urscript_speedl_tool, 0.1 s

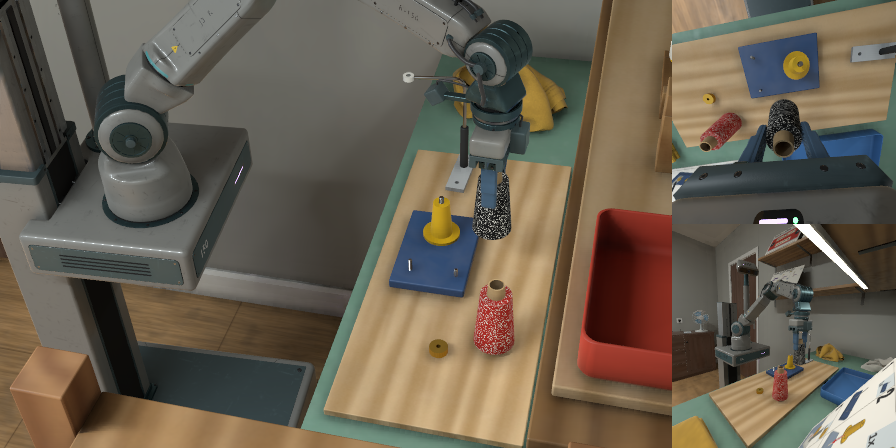R 164 924 1133, 1 100 -1, 34 1 94, 47. Camera 1945, -5 65 76, 100 7 0

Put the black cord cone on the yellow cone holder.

speedl(in_tool([0.166, 0.068, -0.086, 0.00, 0.00, 0.00]), a=5)
rq_move(162)
